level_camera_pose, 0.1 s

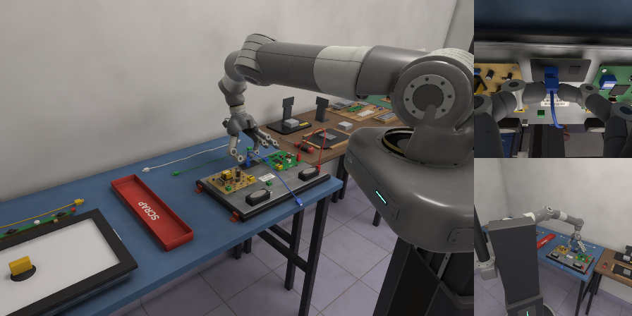R 56 579 1100, 23 95 -23, 78 -4 63, 11, tips 0 -20 157, 30 127 155, 0 15 159, -30 126 155. Base. Camera 1447, 1 46 89, 100 -3 0
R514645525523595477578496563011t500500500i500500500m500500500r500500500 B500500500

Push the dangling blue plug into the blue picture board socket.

R514647525523594477578496563000t500520488i500499501m500469478
